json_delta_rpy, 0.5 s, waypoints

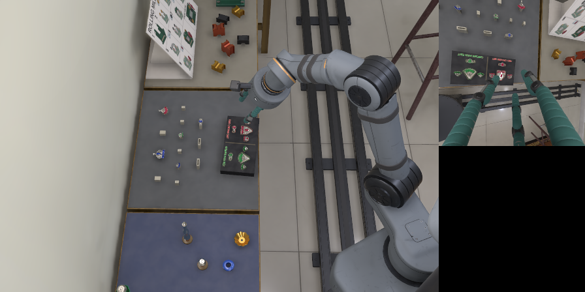R 642 112 124, 39 8 -92, 88 25 39, 60. Base. Camera -138 598 1345, 49 -24 -84, -48 -88 -3

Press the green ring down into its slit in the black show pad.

{"done": true}
